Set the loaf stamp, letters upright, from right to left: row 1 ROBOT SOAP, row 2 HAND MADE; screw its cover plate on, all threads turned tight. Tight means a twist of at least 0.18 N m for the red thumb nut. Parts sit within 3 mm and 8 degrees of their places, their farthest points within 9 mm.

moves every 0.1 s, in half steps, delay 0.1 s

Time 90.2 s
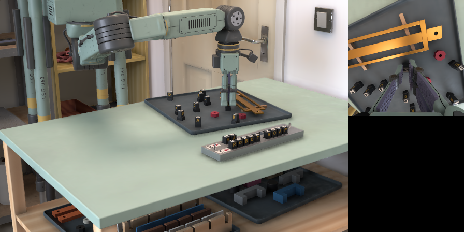C518 R540623666500600500505500400012e461564621

hold
hold
R500486500
R500468498
R501446496
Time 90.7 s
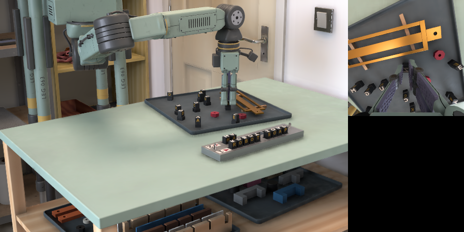C518 R540621666500600500504500400012e461564621

R500436490500498500500
R500446467500492500500
R499468442500486500500
R499486409500480500500
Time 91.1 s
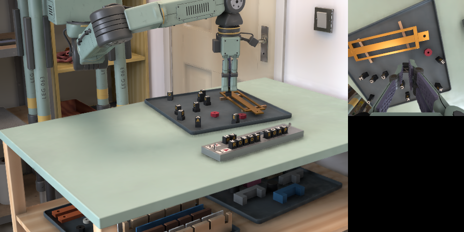C518 R540609659500600500510500400012e458560622

R497496388500476500500
R497500374500472500500
R498502370500470500500
R499502366498470500500
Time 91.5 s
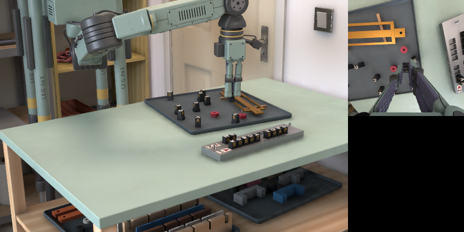C518 R540609638500600501526501403012e453563619

R498504368498470500500
R497506372498470500500
R498512376498472500500
R499512391496476499500
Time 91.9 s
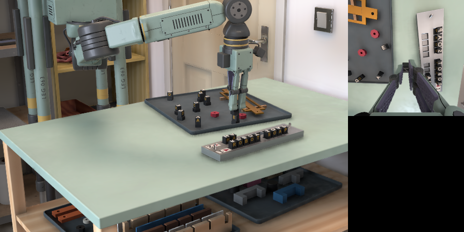C518 R540610611500600502546501411012e452568617

R500512414496480499500
R500510440498486500500
R502506466498492500500
R502502484498496500500
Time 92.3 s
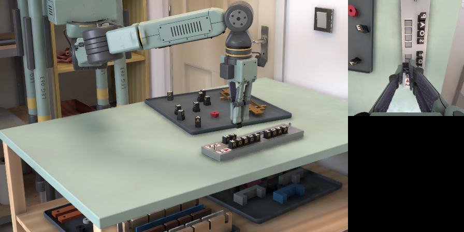C518 R540612594500600501557501418012e454570617

hold
hold
hold
R502512500
R502524500
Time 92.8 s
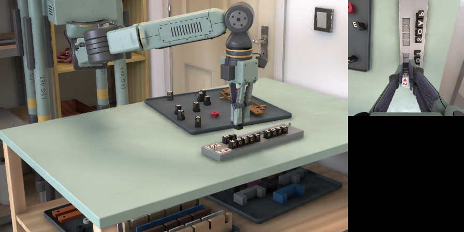C518 R540612593500600500558500418012e455570617

R500532500
R500528500
R500524500
R500520500
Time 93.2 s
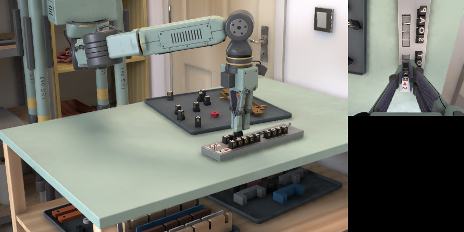C518 R540618593500600500558500418012e454574617

R500518500
R500514500
R500512500
R500506500
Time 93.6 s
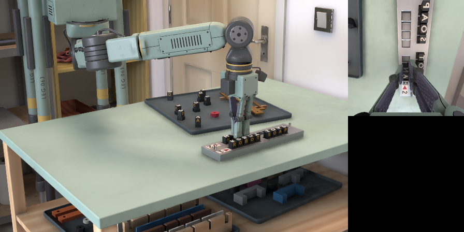C518 R540621593500600500558500418012e454575616

hold
hold
R500502500500500500511
hold
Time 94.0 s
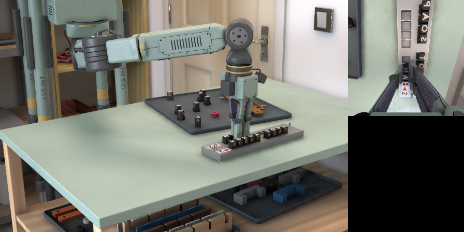C518 R540622593500600500558500418012e454575616

hold
hold
R500492500
R500480500
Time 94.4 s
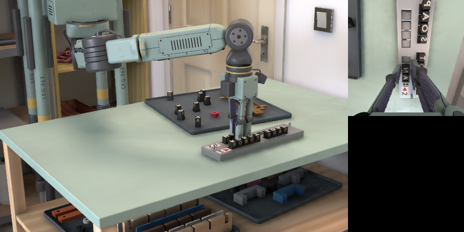C518 R540622593500600500558500418023e454575616

R497466505
R493456513500498500500
R480460532500492500500
R464476555500488500500
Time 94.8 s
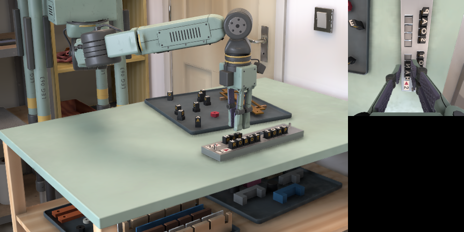C518 R539615595500600500558500419023e453572617

R449492578500484500500
R436498596502478500500e424506490
R430500607502476500500e422486498
R429500609501476502500e424470507
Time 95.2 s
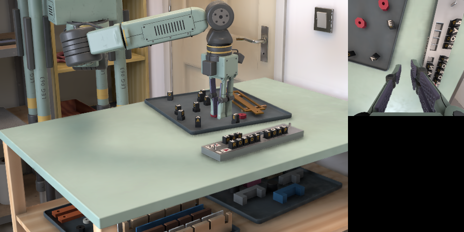C518 R525613615501600500570499429023e436570615

R429502611501476502500
R429508609504478501500
R436512598504480501500
R448512582501482502500
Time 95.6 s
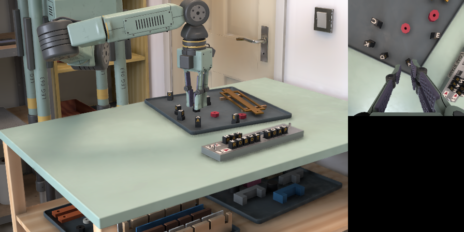C518 R512614634501600499580499440023e426567616

R461512563501486502500
R474508541502490500500
R484506523
hold
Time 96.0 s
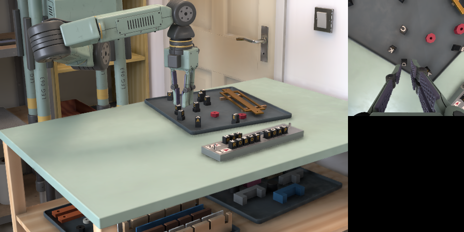C518 R505616645500600499585499447023e420567616

hold
hold
hold
R500518500
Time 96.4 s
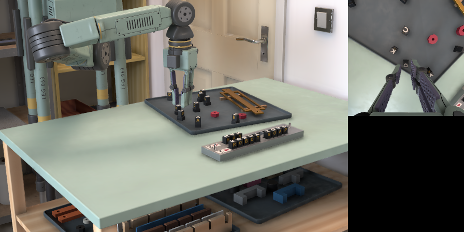C518 R504616646500600500585500447023e420568616

R500534500
R498534500
R498522500500500500486
R500514500
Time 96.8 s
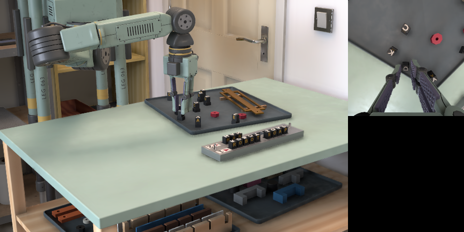C518 R504622646500600500585500447023e420570616

hold
R500502500
hold
hold
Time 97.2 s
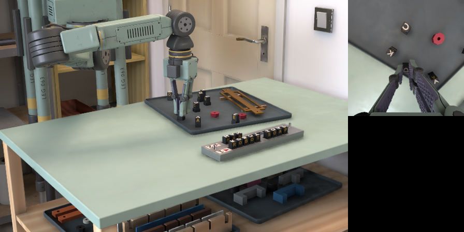C518 R504623646500600500585500447012e419571615

R500500500500500500496
hold
hold
R500484500
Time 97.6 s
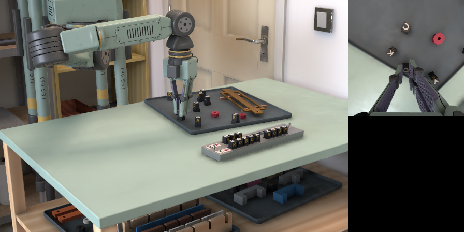C518 R504623646500600500585500447012e419571615

R500466500
R503446497500502500500
R509438490
R521450472500506500500
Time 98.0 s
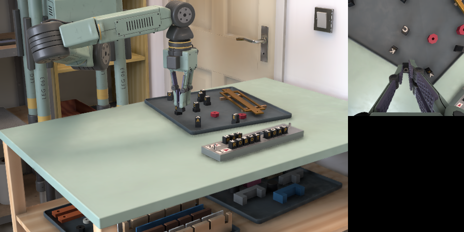C518 R505613645500600500585500447012e420566617

R538468451500512500500
R559486425500518500500
R574496404500522500500
R583500390500524500500
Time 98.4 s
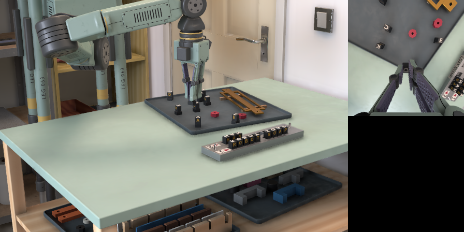C518 R514609634500600501579501439012e425564617

R587502385498526500500
R586506387496526499500
R583510392496524499500
R571514406496520499500
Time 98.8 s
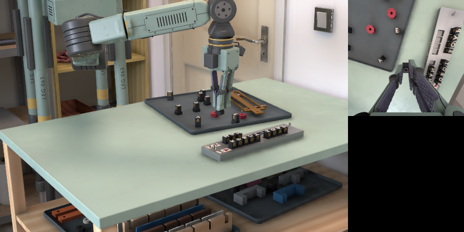C518 R532609611499600502567502426012e442565617

R559516423496516499500
R539512448497512497500
R524508469497508497500
R511504486
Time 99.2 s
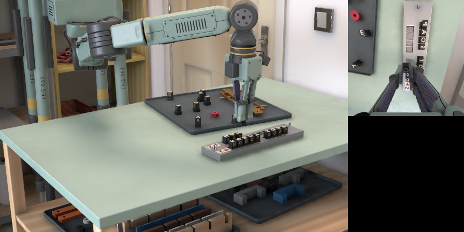C518 R543612597500600501558501419012e457567619

hold
hold
hold
R500512498
R500526498
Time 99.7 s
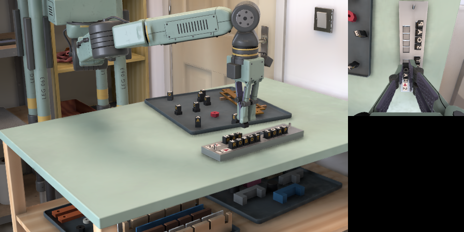C518 R544612596500600500558500418012e458568619

R500532500
R500528500
R500524500
R500520500
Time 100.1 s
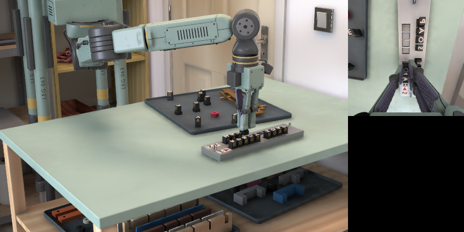C518 R544618596500600500558500418012e457570618

R500516500
R500514500
R500514500
R500506500
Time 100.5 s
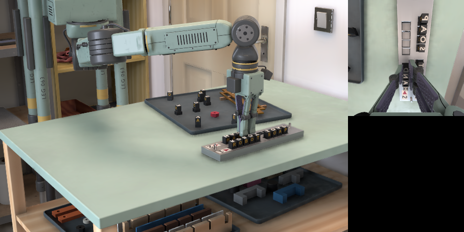C518 R544622596500600500558500418012e457572618

hold
hold
R500502500500500500511
hold
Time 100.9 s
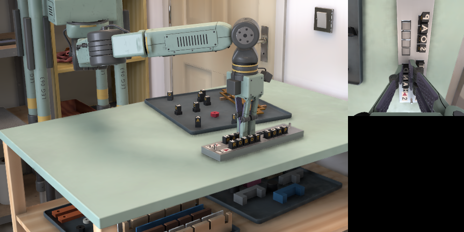C518 R544622596500600500558500418012e457572618

hold
hold
hold
hold
R500492500
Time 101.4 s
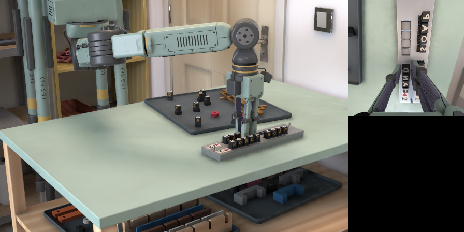C518 R544622596500600500558500418023e457573618

R500478500
R501466506500498500500
R498456516500494500500
R493462537500486500500
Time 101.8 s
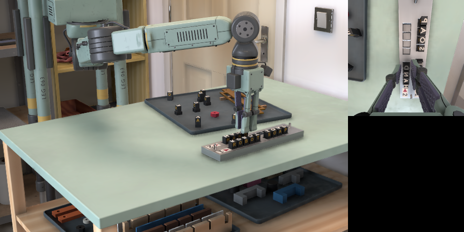C518 R544617597500600500558500419023e457571618

R487476565500476500500
R482492592501466502500
R477498614501456502500
R476500628502452500500
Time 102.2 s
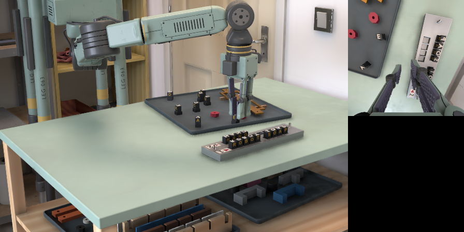C518 R541613612500600500573500432023e453567618

R475500634502450500500
R475500632502450500500
R475502632502450500500
R475502634502452500500
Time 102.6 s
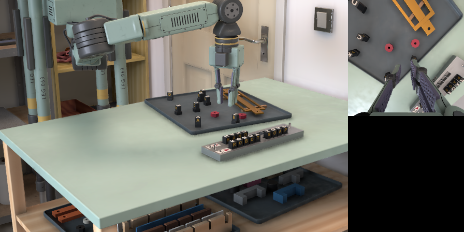C518 R535613639500600499592500462023e448566617

R477502632502452500500
R477504634502450500500
R475506632501450502500
R476508630501452502500
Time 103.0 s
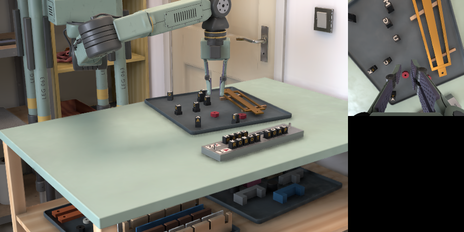C518 R529614667500600499600500496023e453566618

R478510628502452500500
R479510616502456500500
R483508597502464500500
R487506571504474501500
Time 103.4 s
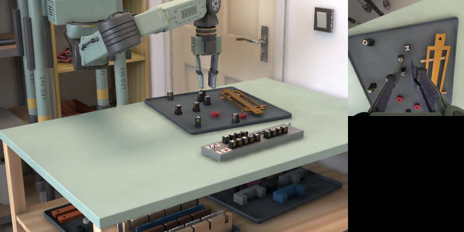C518 R524615692500600499596500529023e465565623

R491504547502482500500
R496502526502490500500
hold
hold
